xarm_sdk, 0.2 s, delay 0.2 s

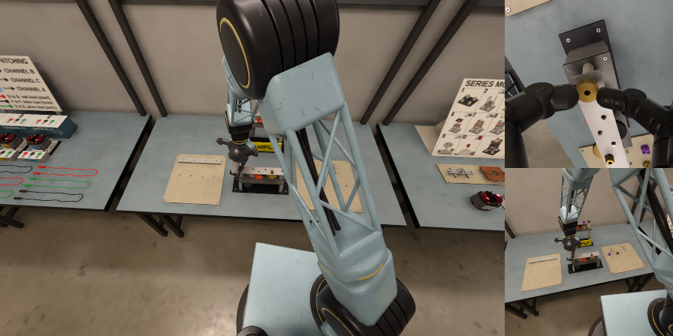R 532 356 1019, -1 0 -100, 97 -24 -1, 17, tips 0 -22 158, 30 102 174, 0 18 160, -30 98 175. Base. Camera 11 216 1791, 56 10 -82, 17 -99 0
arm.set_servo_cartesian([532.0, 356.3, 1019.2, -179.6, -0.1, 76.2])
arm.set_gripper_position(93)
arm.move_thumb(0.0, -22.3, 158.3)
arm.move_index(30.3, 102.1, 174.0)
arm.move_middle(0.0, 17.7, 160.1)
arm.move_ring(-30.3, 98.4, 175.1)
base.move(0.0, 0.0, 0.0)

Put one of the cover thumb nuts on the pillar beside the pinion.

arm.set_servo_cartesian([532.3, 351.3, 1027.8, -185.9, -0.1, 57.0])
arm.set_gripper_position(111)
arm.move_thumb(0.0, -24.4, 158.5)
arm.move_index(30.3, 101.3, 174.9)
arm.move_middle(0.0, 19.7, 160.2)
arm.move_ring(-30.3, 98.6, 174.9)
